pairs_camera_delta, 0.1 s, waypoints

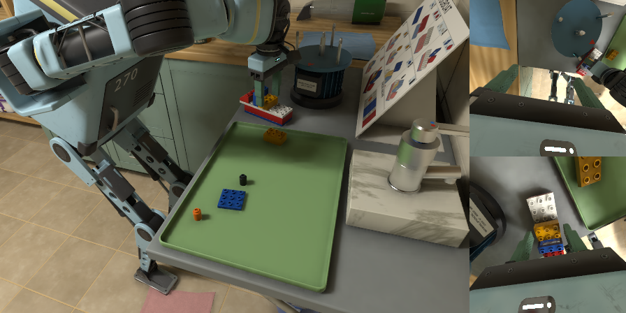R 89 -160 846, 5 77 64, -65 51 -57, 60. L 177 -477 845, 5 77 63, -40 60 -69, 110. Camera 475, -5 -77 -63

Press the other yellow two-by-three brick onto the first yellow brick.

R: position x=-1 y=-26 z=-28 rotation rx=-0.6 ry=+0.2 rz=-0.2 | L: position x=+0 y=+1 z=+0
